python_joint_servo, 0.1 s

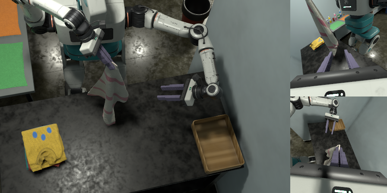R joints 169 8 -130 79 -8 63 -27, 412 71 533, 35 49 -80, 92 -35 18, 3. L joints 110 60 -114 63 159 -106 -112, 438 306 284, -30 -80 -52, -88 44 -16, 50. Torso joints 284. Base. Camera 1182 7 1882, -41 12 -90, 13 99 7
right.servo_j([2.955, 0.133, -2.269, 1.378, -0.134, 1.098, -0.463])
right.gripper.move(0.003)
left.servo_j([1.920, 1.040, -1.987, 1.099, 2.774, -1.847, -1.959])
left.gripper.move(0.050)
torso.move(0.284)
base.move(0.000, 0.000, 0.000)

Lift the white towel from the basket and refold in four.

right.servo_j([2.944, 0.077, -2.242, 1.289, -0.204, 1.196, -0.341])
right.gripper.move(0.000)
left.servo_j([1.829, 1.064, -1.930, 1.118, 2.791, -1.813, -1.940])
